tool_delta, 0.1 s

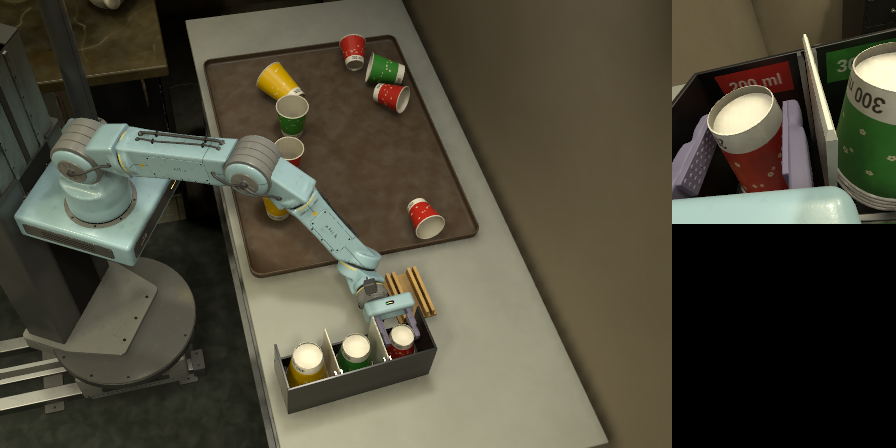R 184 1413 711, 31 2 -95, -95 0 -31, 53. Base. Camera 2335, 4 82 58, 100 -5 0

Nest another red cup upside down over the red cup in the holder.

R482500500500500500499 B500500500
